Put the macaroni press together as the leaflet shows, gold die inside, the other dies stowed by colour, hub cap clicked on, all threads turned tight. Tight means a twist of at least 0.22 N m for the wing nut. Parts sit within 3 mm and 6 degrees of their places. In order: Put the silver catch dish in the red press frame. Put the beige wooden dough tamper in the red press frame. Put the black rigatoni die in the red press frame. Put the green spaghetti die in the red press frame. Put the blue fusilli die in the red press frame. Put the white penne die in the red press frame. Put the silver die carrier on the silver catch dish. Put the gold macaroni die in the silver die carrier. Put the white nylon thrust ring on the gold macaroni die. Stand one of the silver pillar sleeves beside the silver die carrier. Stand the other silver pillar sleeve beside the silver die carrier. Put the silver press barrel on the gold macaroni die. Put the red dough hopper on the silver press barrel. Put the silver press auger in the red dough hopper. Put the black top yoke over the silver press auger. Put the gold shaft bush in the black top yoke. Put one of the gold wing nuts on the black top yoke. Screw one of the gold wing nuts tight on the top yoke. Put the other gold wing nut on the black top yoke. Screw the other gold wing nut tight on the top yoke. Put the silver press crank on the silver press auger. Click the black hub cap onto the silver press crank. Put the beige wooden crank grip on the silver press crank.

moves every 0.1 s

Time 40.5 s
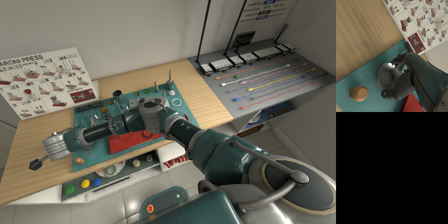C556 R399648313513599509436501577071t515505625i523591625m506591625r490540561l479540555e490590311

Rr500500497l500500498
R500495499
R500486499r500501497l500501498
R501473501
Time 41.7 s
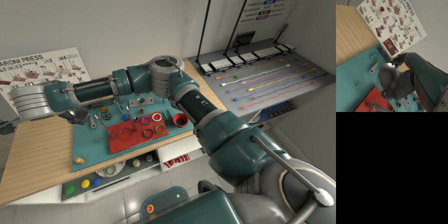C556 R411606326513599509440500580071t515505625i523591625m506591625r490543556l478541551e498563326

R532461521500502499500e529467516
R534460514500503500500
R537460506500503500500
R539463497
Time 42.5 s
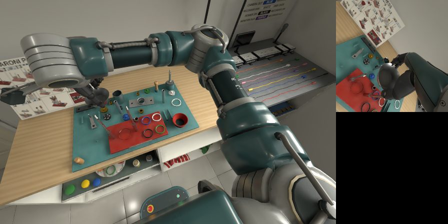C556 R441582326513599509445500584071t515505625i523591625m506591625r490543556l478541551e522548334

R519536491499502499500e515518503
R512549494500502499500
R506554495500502499500
R502555496499502500500
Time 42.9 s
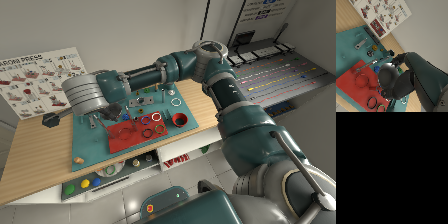C556 R445603324514599508448501586071t515505625i523591625m506591625r490543556l478541551e527557334

R501555498500503500500e501528497
R501554499e501526496
R500554498500501500500e502528495
R500552498e502529494
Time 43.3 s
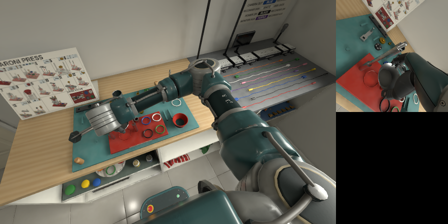C556 R446627324515599507451501587071t515505625i523591625m506591625r490543556l478541551e527570333

R500548499e503531492
R500537499
R500524498
R499512498
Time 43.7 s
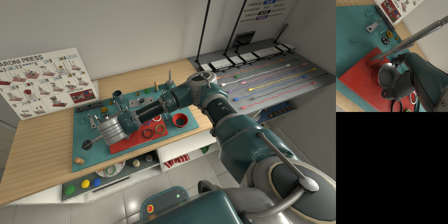C556 R446641324515599507451501587071t515505625i523591625m506591625r490543556l478541551e528580330

R499505499
hold
R500499499
hold
R499500499
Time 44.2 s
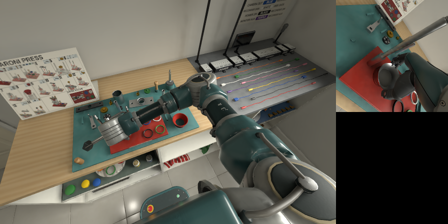C556 R446641324514599507451501587071t515505625i523591625m506591625r490543556l478541551e528581330

R497502501499500500500
R496503501
R497504500
R499504499
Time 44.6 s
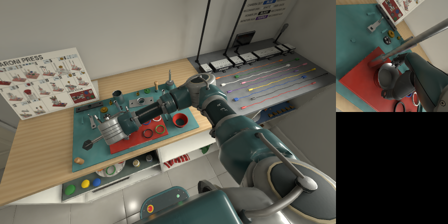C556 R445643324514599506451502587071t515505625i523591625m506591625r490543556l478541551e527581329

R500504499
R500504499
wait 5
R499500498
hold
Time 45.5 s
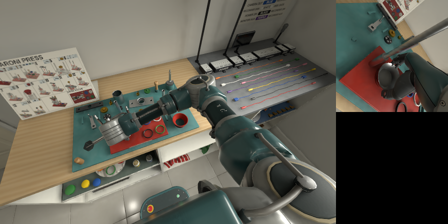C556 R445645324514599506451502587071t515505625i523591625m506591625r490543556l478541551e527582329

hold
Rt501513500m500494500
Rt501506500i500497500m500497500
Rt500499500i500501500m500501500
Ri500501500
Rt500499500i500502500m500502500
Rt500498500i500502500m500502500
Rt500496500i500504500m500504500
Rt500493500i500504500m500505500r500498503l500499502
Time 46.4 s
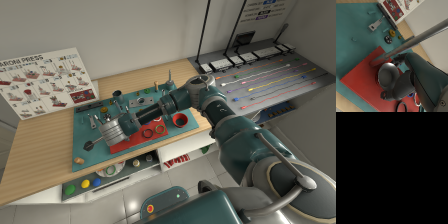C556 R445645324514599506451502587081t516500624i524596625m506595625r490543556l478541551e527582329

Ri500503500r500499503l500498505
Rr500498506l501498505
Rr500499503l500500502
R499499499l501499503
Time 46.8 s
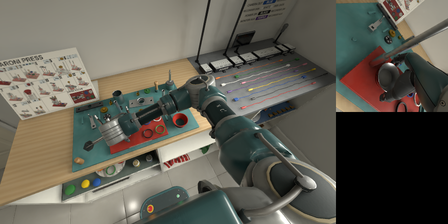C556 R445645324514599506451502587088t515495624i524598625m506598625r490541561l478540556e527582329

R499498499r500500502
R499494499
R500488499t500501500i500498500m500499500r500499504l500500502
R498476503t500507500i500492500m500493500
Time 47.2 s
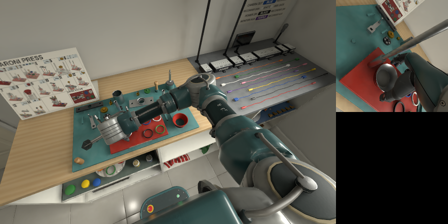C556 R445641324514599506451502587086t516496624i524596625m506597625r490540565l479538559e527581329

R495465508500499500500t500512500i500487500m500488500e502479508
R490461517499497501500t499512500i500488500m500488500e501475508
R485464528499496502500t499511500i500488500m500488500e503476507
R480473538499495502500t500511500i500488500m500488500e500483504
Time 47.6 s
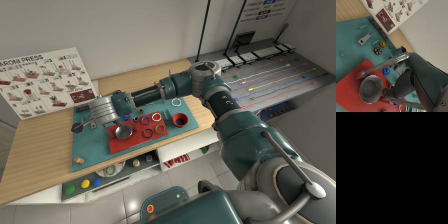C556 R441627332512599506448502585059t515509625i524582625m506584625r490540566l479539560e528572332

R478483543499495502500t500510500i500489500m500488500e496488502
R481489546499495502500t500510500i500495500m500495500e499490502
R489492549499495502500t500499500i500499500m500498500
R501494550500495502500t500502499i500497499m500497499l500501499
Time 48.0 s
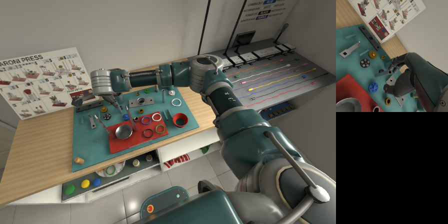C556 R434621354509599504441502580040t515518625i524573625m506574625r490540566l479539560e528567333

R513496549500495503500t500502500i500498500m500497500l500501500
R524498546499495503500t500504500i500499500m500499500
R532498542499495502500t500500501e530497501
R536499538499495502500t500501500m500499500e531496500
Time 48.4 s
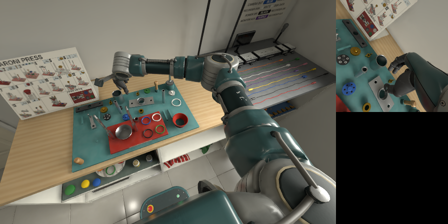C556 R443620371506600503435502576035t515521625i524571625m506572625r490540566l478539560e538566333

R538498535499495502500t500507499i500497500m500496499r500500499l501500499
R541499533499495502500t500502499i500500501m501499500r500501500l501500500
R542500531499495502500
R542502530499496502500t500498500i500501500r500500501
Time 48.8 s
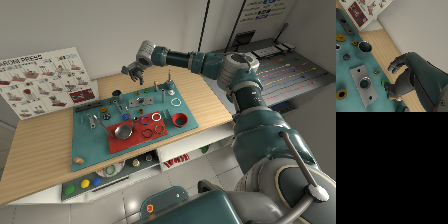C556 R463620387503600501429501570032t515523624i524571626m507570625r490541566l479540559e551566332

R542502531499496502500m500501500
R540507530499495501500e517502495
R537513527499495501500
R526517519
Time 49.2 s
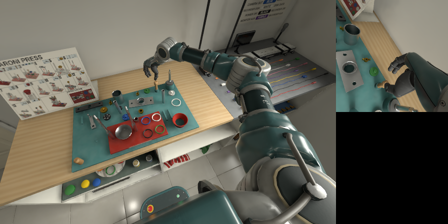C556 R479624399500600500424500565033t515523624i524571625m507571625r490540566l479540560e558567330

R514517510500498501500
R505512502
R501505499
hold
hold
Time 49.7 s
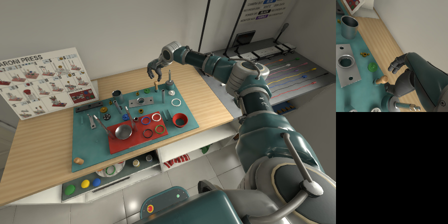C556 R481629401500600500423500564033t515523624i524571625m507571625r490540566l479540560e559570329

hold
hold
R499499498
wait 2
R500505498i500499500m500499500
R500511498t500501500
R500516498t501507499i500496499m500497499r500500498l500500499
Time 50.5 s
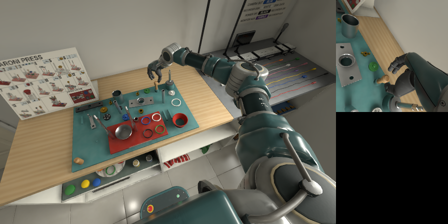C556 R482631401500600499423500564032t515523624i524570625m507570625r490540566l479540560e559571329

R500516498t500501500i500499500m500499500r499500500l500499500
R500511498t500505499i500497499m500497499r500500499l500500499
R500506498t499498501i500501501m500500501r500500501l500500501
hold
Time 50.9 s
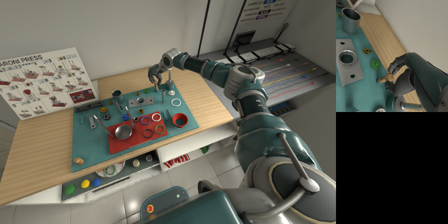C556 R482637401500600499423500564025t515527623i524567625m507568625r490540565l479539559e558574328

Rt500497501
Rt500502500i500497500m500497500
Rt500505500i500493500m500494500
Rt500505500
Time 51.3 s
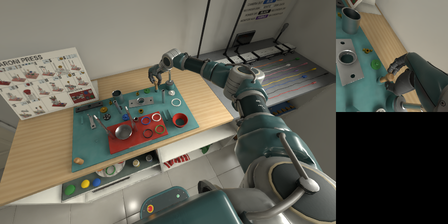C556 R482637401500600500423500564022t515528624i524564626m507565626r490540566l479539560e558574328

Rt500505500i500493500m500494500
Rt500499500m500494500
Rt501506498i499496498m500497498r500500499l500500499
Rt501514496i499495497m499496497r500500497l500500497
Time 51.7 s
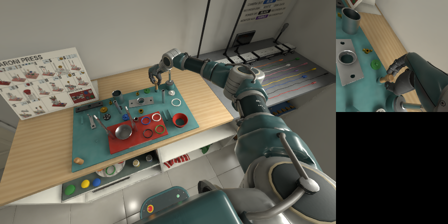C556 R482637401500600500423500564018t515528624i524561626m507561625r490540566l479539559e558574329

Rt502521494i499493497m499495497
Rt502518495r500500497l501500497
Ri498491498m500493497r500500497l501501498
Ri498490497m500492497r500500497l501501498
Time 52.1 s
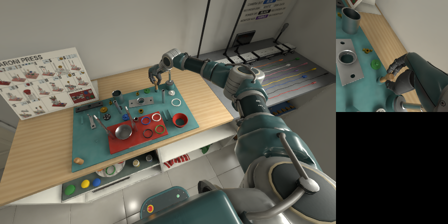C556 R482637401500600500423500564017t515531624i524562626m506562625r490540562l479540556e558574328

Rr500500497l500500498
Rr500500497l500500498
R499498499
R499492499i498491497r500501498l500501498
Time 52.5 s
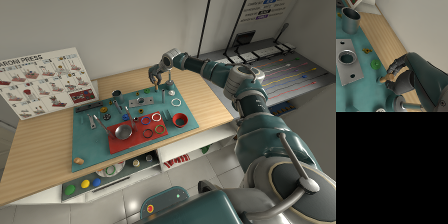C556 R482636401500600500423500564016t515530624i524561626m506562625r490540559l479540553e558574328

R499485498
R500480498
R499479496t501516495m500493497r499501499l500501499e502490502
R496483491500496499500e502492501
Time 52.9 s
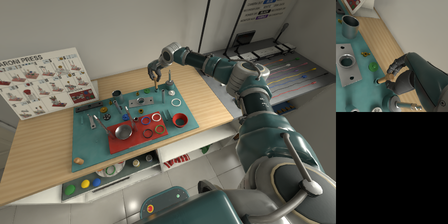C556 R481628400500600500423500564016t515530624i524561626m506562625r490541557l478542552e559570329

R493489483499492499500e503495500
R489494474499487500500r500501499l500500499
R487495468500484500500
R485496463500482500500
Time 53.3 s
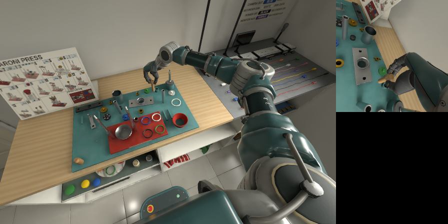C556 R477626389500600500412500547016t515530624i524561626m506562625r490542556l478542551e562569328

R484496462500482500500
R485497463499482500500
R485497463499482500500
R485496463500481500500
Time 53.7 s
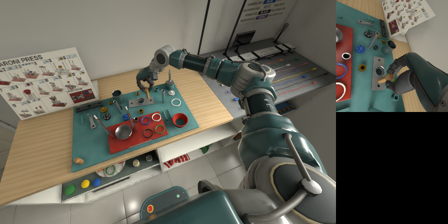C556 R470624374500600500402500522016t515530624i524561626m506562625r490542556l478542551e563570328

R485496463500481500500e497500501
R485496463499482500500
R485496464499482500500
R484496463500482500500
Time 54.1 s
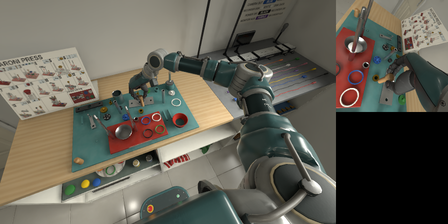C556 R465623361500600500400500498016t515530624i524561626m506562625r490542556l478542551e562571328

R484497463500482500500
R485499465499482500500
R487501467499484500500
R490505475500488500500
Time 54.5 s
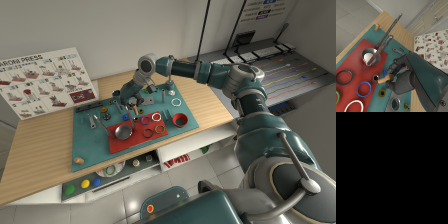C556 R458623345500600500404500470016t515530624i524561626m506562625r490542556l478542551e557572329

R494509484500492500500
R497507493
hold
R500499499500500500500
hold
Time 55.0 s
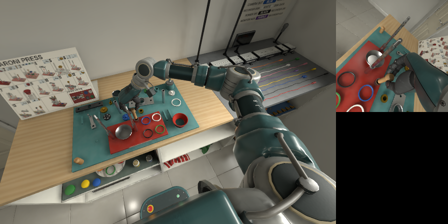C556 R457625343500600499406500466016t515530624i524561626m506562625r490542556l478542551e556574329

R499500499
R499502499
R499504499499500500500
R499504499e497499501
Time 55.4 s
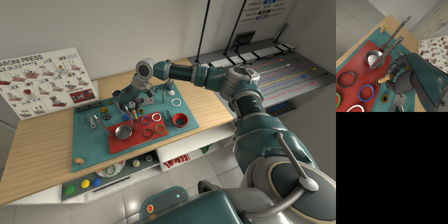C556 R457626343500600498406499466016t515530624i524561626m506562625r490542556l478542551e555575329

R499504499
R499504499
R500505498
R500505498
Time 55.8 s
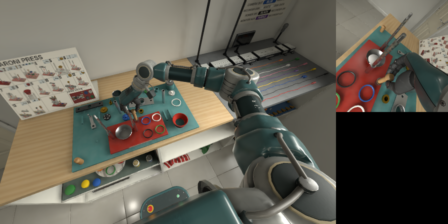C556 R457628343500600498406499466016t515530624i524561626m506562625r490542556l478542551e555575329

R500505499
R499505499
R499504499
R499504498
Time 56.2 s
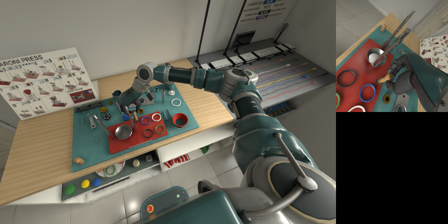C556 R457631343500600498406499466016t515530624i524561626m506562625r490542556l478542551e555576329

R500504499
R500505499
R499504499
R499502498
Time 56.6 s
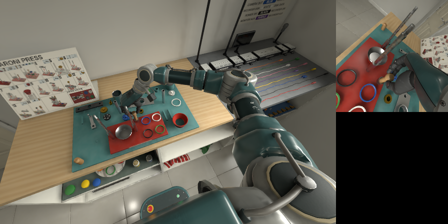C556 R456632343500600498406499466016t515530624i524561626m506562625r490542556l478542551e555577329

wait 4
Rt502512497i499493498m500495498r500501500
Rt501504499i500497499m500498499
Rt500499500i500501500m500501500r500499500
Rt500499500m500501500r500499500
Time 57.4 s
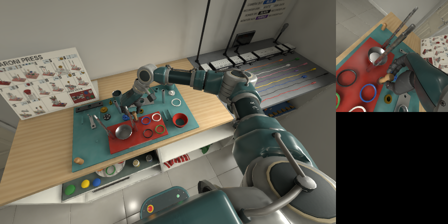C556 R457632343500600498406499466019t515529624i524562626m506563625r490542556l478542551e555577329

Rt500499500i499502500m500502500
Rt500498500i500502500m500502500
Rt500494500i500508500m500506500r500500501l500499501
Rt500494500m500506500r500498503
Rt500497500r500499506l501498505
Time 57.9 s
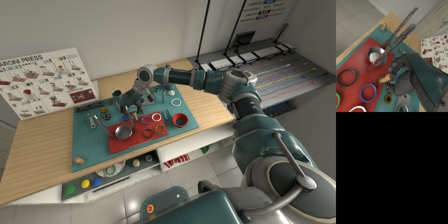C556 R457633343500600498406499466031t514523624i524569626m506569625r490541557l478541551e555577329

Rl501499504
Rr500500503
Rr500500502l501499503
R499498499r500500502
